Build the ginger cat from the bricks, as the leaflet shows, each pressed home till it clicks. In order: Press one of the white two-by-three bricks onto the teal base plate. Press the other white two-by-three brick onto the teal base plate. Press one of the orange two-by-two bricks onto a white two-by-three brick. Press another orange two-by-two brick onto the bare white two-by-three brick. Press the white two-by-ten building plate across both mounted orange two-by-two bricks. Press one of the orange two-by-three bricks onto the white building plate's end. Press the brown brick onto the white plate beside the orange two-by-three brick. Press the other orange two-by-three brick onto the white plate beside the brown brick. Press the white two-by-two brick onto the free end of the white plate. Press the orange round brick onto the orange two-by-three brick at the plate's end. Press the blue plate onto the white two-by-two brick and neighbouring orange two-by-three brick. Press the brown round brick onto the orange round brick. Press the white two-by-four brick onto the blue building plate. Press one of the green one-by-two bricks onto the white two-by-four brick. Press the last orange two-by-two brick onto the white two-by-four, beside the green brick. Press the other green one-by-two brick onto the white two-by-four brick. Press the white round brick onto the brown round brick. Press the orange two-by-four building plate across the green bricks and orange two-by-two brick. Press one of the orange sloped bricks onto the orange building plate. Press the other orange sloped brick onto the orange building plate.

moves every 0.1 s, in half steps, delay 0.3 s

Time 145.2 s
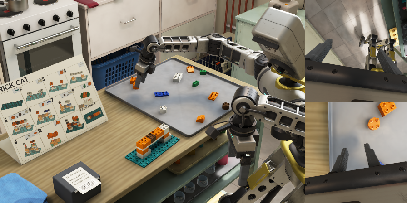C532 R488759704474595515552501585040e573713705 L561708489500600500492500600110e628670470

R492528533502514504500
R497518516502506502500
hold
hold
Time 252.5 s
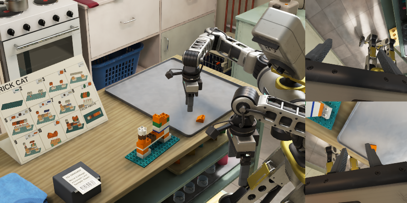C532 R543752638500600500501500600043e572705704 L561708489500600500492500600110e628670470

R540542536502530500500e554512525
R530542526500522500500
R517536515500512500500
R506520506
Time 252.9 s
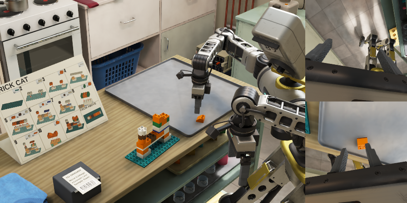C532 R553761647500600501527500596043e585708712 L561708489500600500492500600110e628670470

hold
R500500500500500500500
hold
R500504500
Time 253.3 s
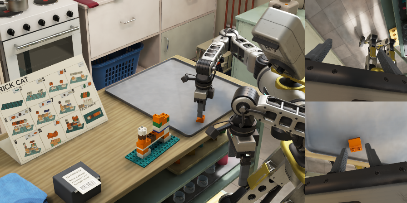C532 R555766649500600500532500595043e589710713 L561708489500600500492500600110e628670470

R500522498
R500538496
R500536498
R500524500498500500500
R500512500
hold
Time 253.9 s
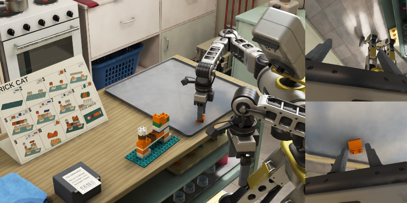C532 R555771649500600500532500595043e588711713 L561708489500600500492500600110e628670470

hold
hold
R500500500500500500460
R500500500500500500460
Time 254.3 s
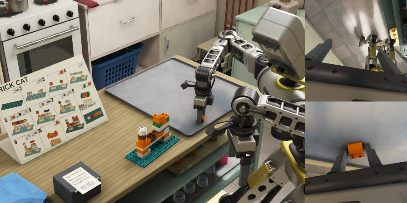C532 R555774649500600500532500595043e588712713 L561708489500600500492500600110e628670470

R500500500500500500469
hold
R500490500
R500474500
R496456496500496500500
